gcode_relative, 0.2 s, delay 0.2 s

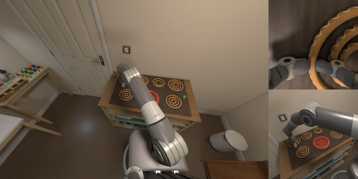R 760 274 18, 14 -2 -99, 98 -16 14, 6, tips 0 -17 158, 30 113 166, 0 12 160, -30 117 164. Base. Camera 14 157 872, 61 0 -79, 0 -100 0

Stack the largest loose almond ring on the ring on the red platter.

G91 G1 X1.5 Y-1.1 Z1.4 A-0.1 B1.7 C0.0 S0.0
M100 (middle) 0.0 -1.2 -0.5
M100 (ring) 0.0 -4.7 3.2
